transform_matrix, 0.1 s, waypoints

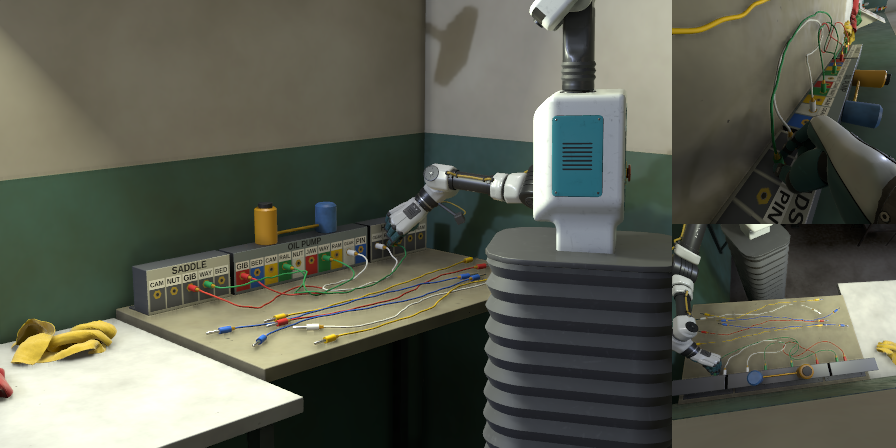R 516 -608 874, 53 -46 -71, 47 86 -21, 0, tips 16 39 123, 16 61 126, 7 45 63, -10 43 56, -22 41 51. Base. Camera -96 1880 1442, 29 -94 -20, -95 -30 -1
matrix: -0.705 0.472 0.530 0.516 0.226 0.857 -0.463 -0.608 -0.673 -0.207 -0.710 0.874; gripper: 0.000; thumb: 0.016 0.039 0.123; index: 0.016 0.061 0.126; middle: 0.007 0.045 0.063; ring: -0.010 0.043 0.056; little: -0.022 0.041 0.051
base: 0.000 0.000 0.000

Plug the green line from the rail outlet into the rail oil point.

matrix: -0.706 0.461 0.538 0.516 0.217 0.863 -0.456 -0.605 -0.674 -0.205 -0.709 0.873; thumb: 0.017 0.051 0.119; index: 0.018 0.047 0.122; middle: 0.007 0.045 0.064; ring: -0.010 0.044 0.056
